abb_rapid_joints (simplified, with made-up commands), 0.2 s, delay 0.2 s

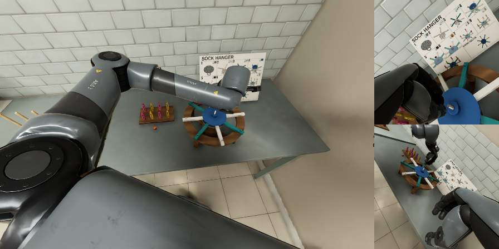R joints 55 130 -55 116 149 -60 -56, 421 -420 1151, 1 0 -100, 62 79 0, 38, tips 17 20 124, 26 74 124, 6 74 124, -13 40 67. L joints 78 44 -80 112 49 -95 112, 574 36 1020, 0 0 -100, -89 -46 0, 19, tips 17 -26 124, 25 -61 124, 6 -64 124, -14 -42 57. Torso joints 700. Base. Camera 119 24 1445, 55 20 -81, 35 -94 0
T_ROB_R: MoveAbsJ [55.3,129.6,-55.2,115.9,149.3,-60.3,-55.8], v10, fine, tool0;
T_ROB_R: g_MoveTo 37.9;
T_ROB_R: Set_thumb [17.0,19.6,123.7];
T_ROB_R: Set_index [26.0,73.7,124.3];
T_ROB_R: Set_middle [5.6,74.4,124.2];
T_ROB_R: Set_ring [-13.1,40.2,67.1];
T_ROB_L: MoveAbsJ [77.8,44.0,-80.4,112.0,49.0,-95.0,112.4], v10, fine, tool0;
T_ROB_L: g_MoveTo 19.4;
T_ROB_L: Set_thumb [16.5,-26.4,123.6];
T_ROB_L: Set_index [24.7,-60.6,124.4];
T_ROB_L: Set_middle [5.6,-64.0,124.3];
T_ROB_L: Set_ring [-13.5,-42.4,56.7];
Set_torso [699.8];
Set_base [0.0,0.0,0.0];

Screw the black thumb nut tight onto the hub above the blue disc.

T_ROB_R: MoveAbsJ [55.3,129.6,-55.3,115.9,149.4,-60.3,-55.9], v10, fine, tool0;
T_ROB_R: g_MoveTo 38.0;
T_ROB_R: Set_thumb [16.9,19.0,123.9];
T_ROB_R: Set_index [26.3,74.0,124.2];
T_ROB_R: Set_middle [5.6,74.6,124.3];
T_ROB_R: Set_ring [-13.1,40.2,67.5];
T_ROB_L: MoveAbsJ [76.9,42.3,-81.3,110.8,47.5,-93.8,112.8], v40, fine, tool0;
T_ROB_L: g_MoveTo 4.7;
T_ROB_L: Set_thumb [17.5,-39.4,120.6];
T_ROB_L: Set_index [24.7,-56.5,123.3];
T_ROB_L: Set_middle [5.6,-56.0,121.3];
T_ROB_L: Set_ring [-13.4,-42.4,56.6];
